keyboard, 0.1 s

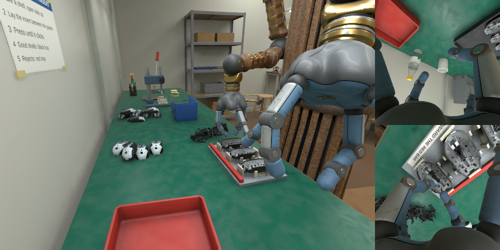R 184 311 744, 2 100 -6, -96 0 -28, 24, tips 0 -22 179, 143 0 160, 0 21 179, -145 0 158. L 161 153 219, -31 89 -33, 91 38 17, 72, tips 0 46 179, 146 0 158, 0 -46 179, -146 0 158. Camera 401, -1 35 94, 100 1 0

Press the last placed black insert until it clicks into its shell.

R> index 3 0 -3 L> x1
